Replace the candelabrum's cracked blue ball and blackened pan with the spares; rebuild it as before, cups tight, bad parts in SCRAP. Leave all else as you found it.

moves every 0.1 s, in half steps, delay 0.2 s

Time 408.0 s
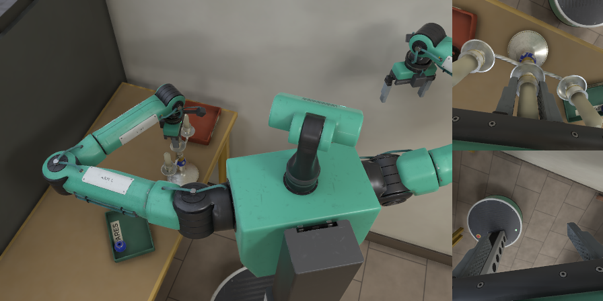C554 R631748475500600500599500516110e694705407 L456803476500600500507500400028e387756415

L502498500502388498500
L502498500502388498500
L500498500500386498500
L500498500500386498500
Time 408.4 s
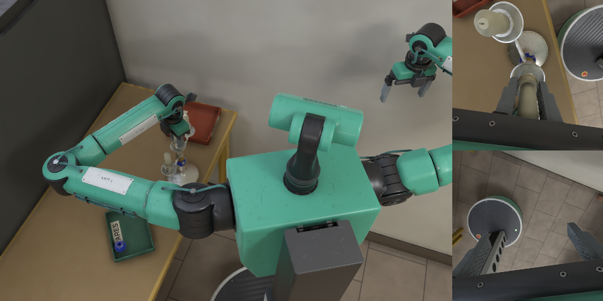C554 R631748475500600501599500516110e694705407 L456803476500600500577500436028e387757415

L500498500500388498500
L500498500500388498500e498498498
L500498500500386498500
L500498500500386498500
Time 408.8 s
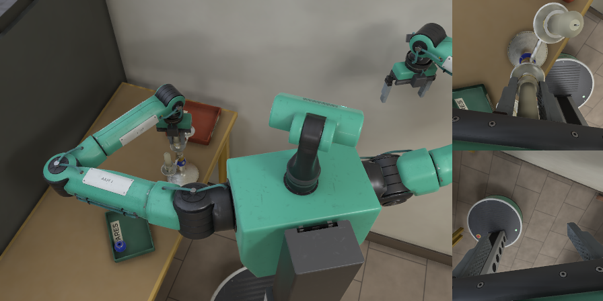C554 R631748475500600501599500516110e694705407 L456802476500600500599500513028e387757415

L500498500502388498500
L500498500502388498500
L500498500502386498500
L500498500502386498500e500498500
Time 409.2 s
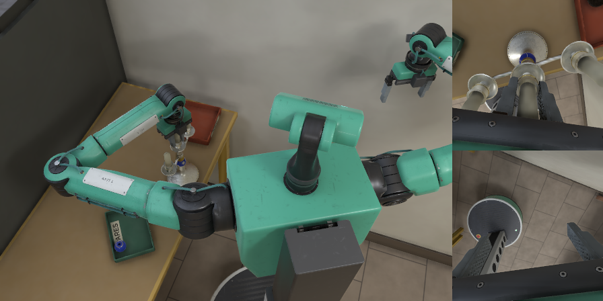C554 R631748475500600501599500516110e694705407 L456802476499600500558500581028e387758416

L500498498502390498500
L500498498502404498500
L500498498502422498500
L500498498502454498500
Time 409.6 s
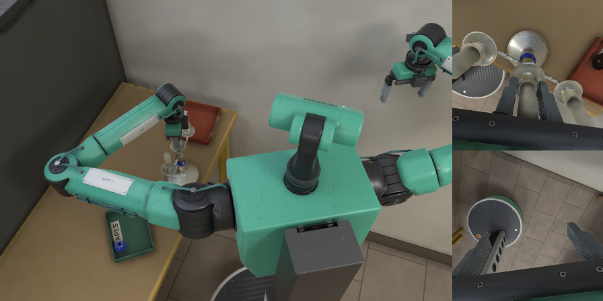C554 R631748475500600500599500516110e694705407 L456802476500600500482500598028e387758415

hold
hold
hold
L500498498502528500510
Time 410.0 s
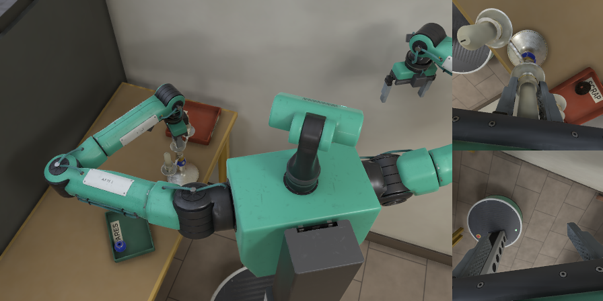C554 R631748475500600501599500516110e694705407 L456802476500600500456500590028e387759415

L500498498502558500508
L500498498502584500500
L500498498500598502500
L500498498500606502500e498490502
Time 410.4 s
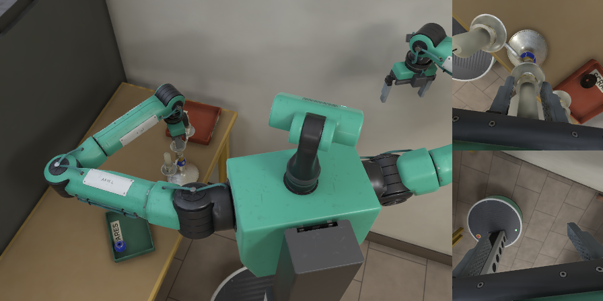C554 R631748475500600501599500516110e694705407 L456802476501600500482500598036e387759415

L500500498502608502500
L500498498502608500500
L500498498500608500500
L500498498500606502500
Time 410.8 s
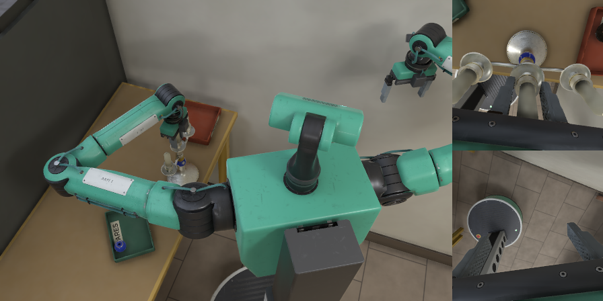C554 R631748475500600500599500516110e694705407 L456802476500600501555499583036e387758415

L500500498502608502500
L500500498502608500500
L500498498500608500500e498490500
L500498498500608502500
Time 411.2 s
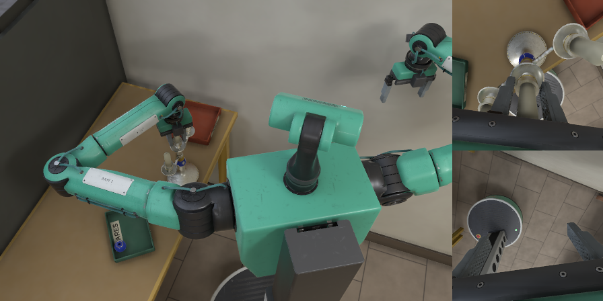C554 R631748475500600500599500516110e694705407 L456802476500600501598500521036e387758415

L500498498502604502500
L500498498500592500500
L500498498500570500464
L500498498500514500500
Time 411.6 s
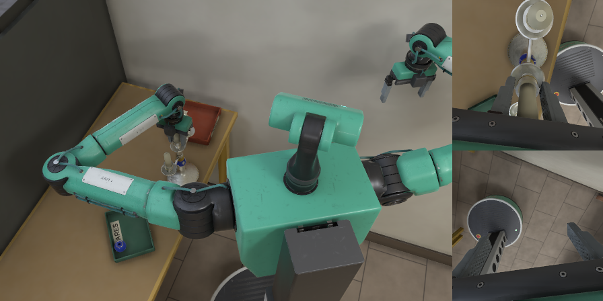C554 R631748475500600501599500516110e694705407 L456802476500600501585500448036e387756415

L500498498500458500500
L500498498500420500500
L500498498500402500500
L500498498500394498500e500500500
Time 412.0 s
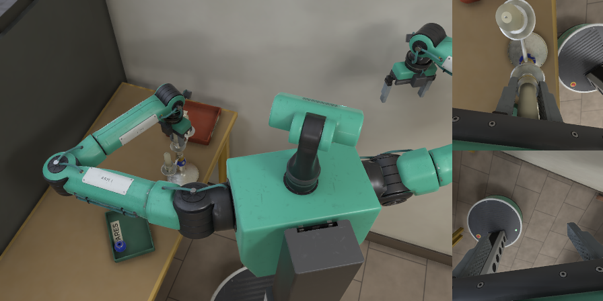C554 R631748475500600501599500516110e694705407 L456802477500600500586500448028e387757415

L500498498500392498500
L500498498500392498500
L502498498500392498500
L502498498500394498500
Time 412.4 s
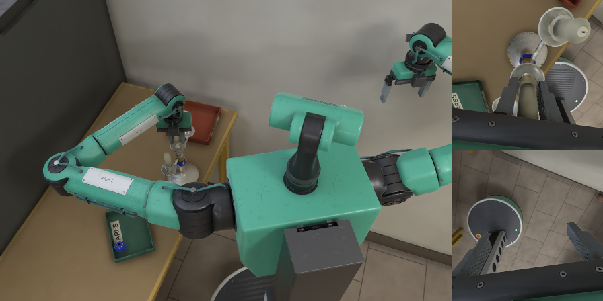C554 R631748475500600501599500516110e694705407 L456802477500600500597500522028e387757415

L502498498501394496500e500498498
L502498498501392496500
L502498498502392498500
L502498498500392498500
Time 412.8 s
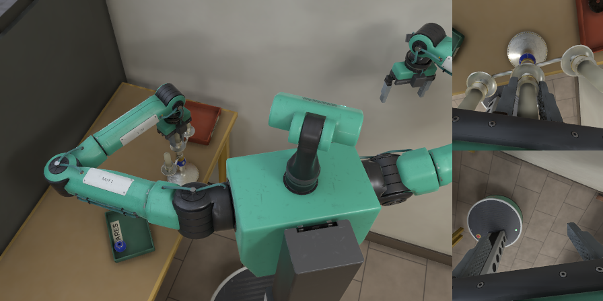C554 R631748475500600501599500516110e694705407 L456802476500600500554500584028e387758415

L502498498500396498500
L502498498500408498500
L502498500500426498500e500498502
L502498500500458498500
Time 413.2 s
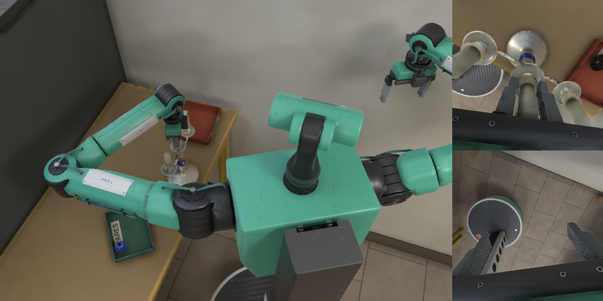C554 R631748475500600501599500516110e694705407 L456802476500600501481499598028e387759415

hold
L502498500502498500500
hold
hold
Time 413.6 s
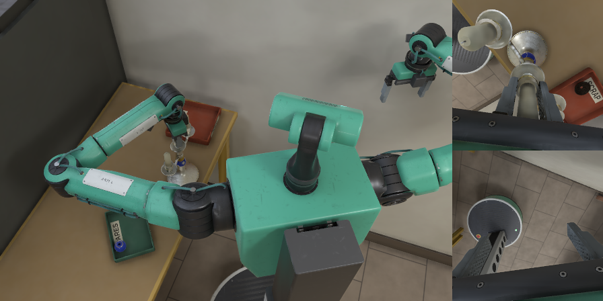C554 R631748475500600501599500516110e694705407 L456802476500600500456500590028e387758415

L502496500
L502494500
hold
hold
hold
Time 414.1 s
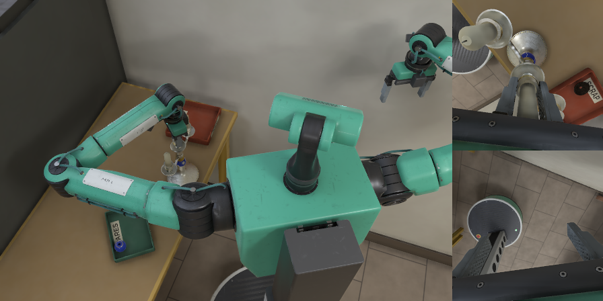C554 R631748475500600501599500516110e694705407 L456802476500600500455500590028e387758415

L502484500
L500472500
L490468502
L473472506
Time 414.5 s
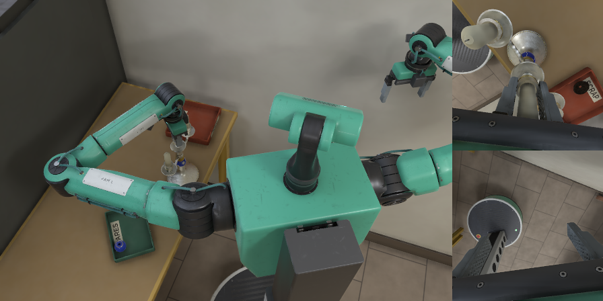C554 R631748475500600500599500516110e694705407 L456799477500600501456499590028e387757416

L442490515
L415514526
L398540532
L392558535500500500500
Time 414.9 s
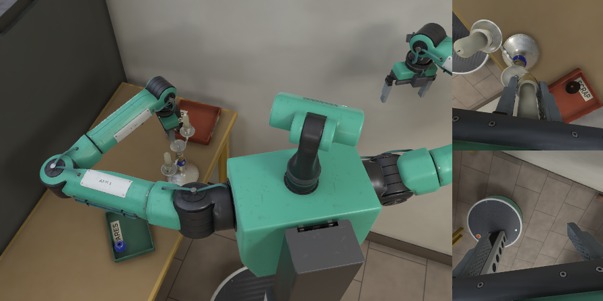C554 R631748475500600501599500516110e694705407 L445798480500600501456500590028e385756410

L392570535
L398578532
L405586529
L413596528
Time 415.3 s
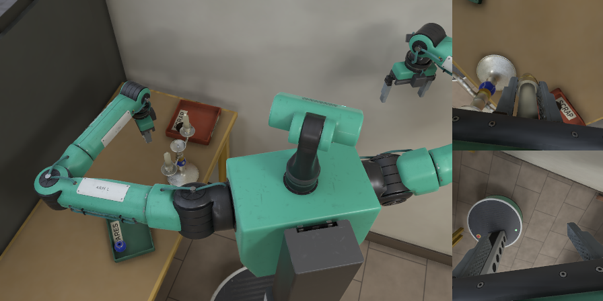C554 R631748475500600501599500516110e694705407 L423812488501600500456500590028e383758404

L425604526e505522507
L439606522
L458596515
L477582508
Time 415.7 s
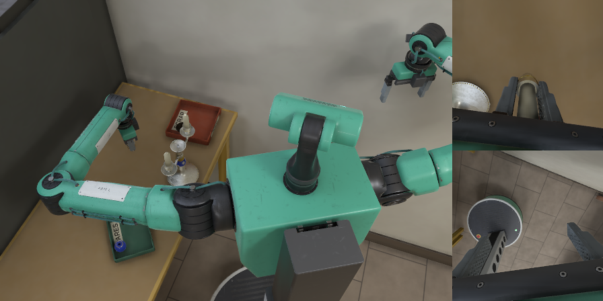C554 R631748475500600501599500516110e694705407 L406833493500600500456500590028e384763404

L492556503
L498534500
L500514500
L502504498
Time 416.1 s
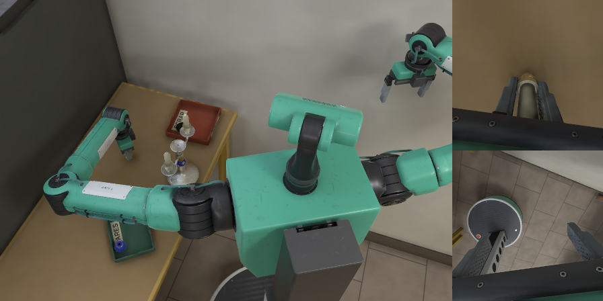C554 R631748475500600501599500516110e694705407 L403846494500600500456500590028e386768406

hold
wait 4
L502496500
hold
hold
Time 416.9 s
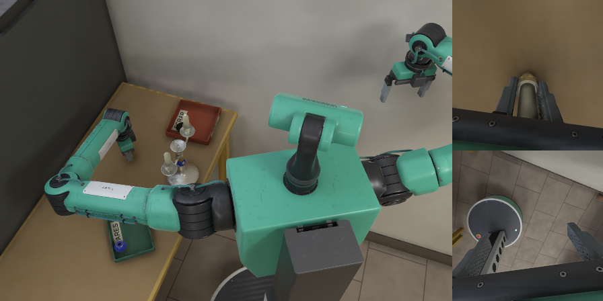C554 R631748475500600501599500516110e694705407 L403847494500600500456500590028e386768406

hold
L502500498
L502502498
L500504498
L500504498
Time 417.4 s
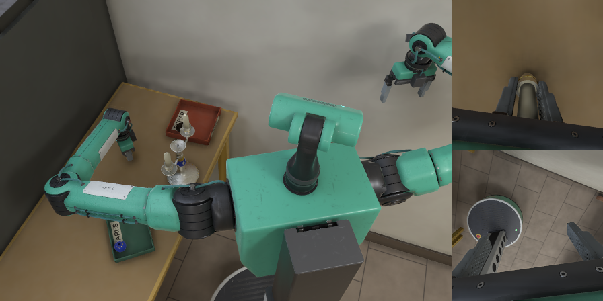C554 R631748475500600501599500516110e694705407 L403848495500600500456500590028e386768406

L500504498
L502504500
L500498498
hold
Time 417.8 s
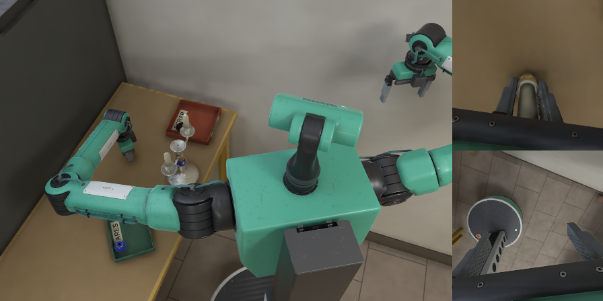C554 R631748475500600501599500516110e694705407 L403848495500600500456500590028e386769407

hold
hold
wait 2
L502498500500500500517
hold
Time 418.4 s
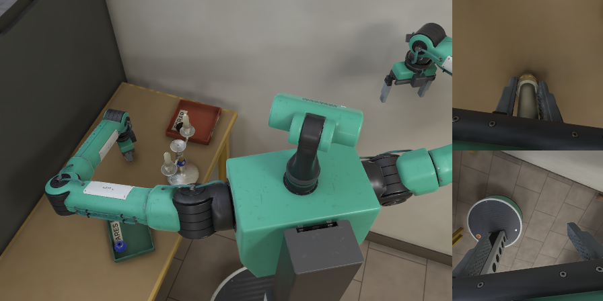C554 R631748475500600501599500516110e694705407 L403848494500600500456500590028e386769406

hold
hold
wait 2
L500486498
L500468498
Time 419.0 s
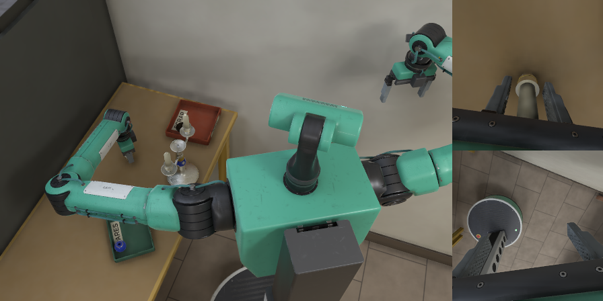C554 R631748475500600501599500516110e694705407 L403848495500600500456500590045e386769407

L500438498
L501412496
L503390495
L511382492500504500500
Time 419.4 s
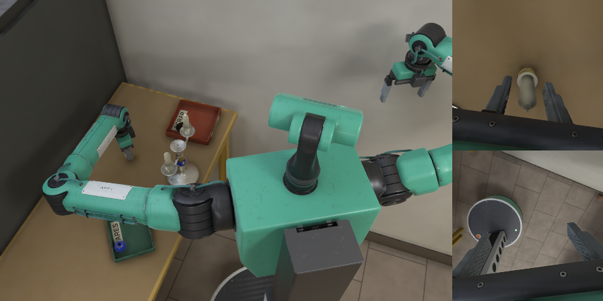C554 R631748475500600500599500516110e694705407 L403837495500600500456500590045e385765405

L534384486500510500500
L559396476500514500523
L584416468500518500500
L599434462500520500500
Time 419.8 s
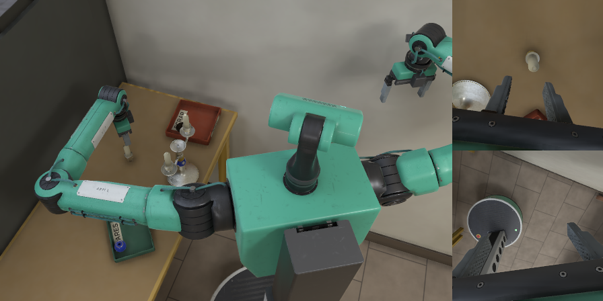C554 R631748475500600500599500516110e694705407 L410813492500600501461499592049e383758403

L609450460498522500500e503490518
L615462459498524498500e506494527
L615476459500524498500e512500537
L609484460500522500500e512506539
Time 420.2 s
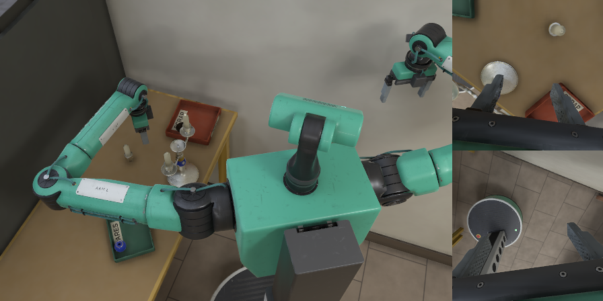C554 R631748475500600501599500516110e694705407 L432802484500600501476499597068e383756405

L596492465500520500500
L576496472500520498500
L552502482500516498500
L531502489500510498500
